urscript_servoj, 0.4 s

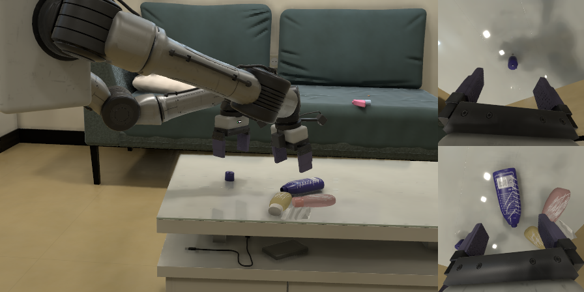R joints 67 16 -80 56 -119 73 49, 682 -131 93, 21 -3 -98, -12 -99 0, 94. L joints 46 -7 -20 57 10 -102 119, 632 66 92, 0 0 -100, -99 -14 0, 94. Torso joints 55. Base. Camera -427 -1154 509, 62 75 -24, 77 -63 2
servoj([1.1779, 0.2806, -1.4022, 0.9792, -2.0762, 1.2659, 0.8514]) # right
rq_move(1) # right
servoj([0.8058, -0.1215, -0.3512, 0.9867, 0.1765, -1.7824, 2.0831]) # left
rq_move(1) # left
set_torso([0.055])
set_base([0.000, 0.000, 0.0000])

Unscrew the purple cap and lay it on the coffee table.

halt
